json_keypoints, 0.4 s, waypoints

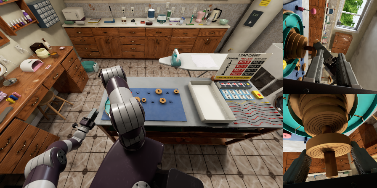R 350 -469 156, 51 -43 -75, 65 76 0, 80. L 407 -281 194, 7 -100 0, 0 0 100, 28. Base. Head -69 52. Camera -31 -73 854, 22 -57 -79, -93 -36 0
{"right": {"points": [289.5, -416.9, 245.4, 318.3, -506.6, 155.9, 382.6, -430.6, 155.8]}, "left": {"points": [399.5, -161.5, 193.8, 407.5, -281.2, 217.8, 407.3, -281.2, 169.6]}, "base": [0.0, 0.0, 0.000], "head": [-1.207, 0.908]}

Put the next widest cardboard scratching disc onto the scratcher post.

{"right": {"points": [289.1, -415.5, 211.0, 318.9, -504.6, 121.7, 381.7, -430.2, 121.6]}, "left": {"points": [399.6, -161.3, 193.7, 407.4, -281.1, 217.9, 407.3, -281.1, 169.6]}, "head": [-1.205, 0.908]}
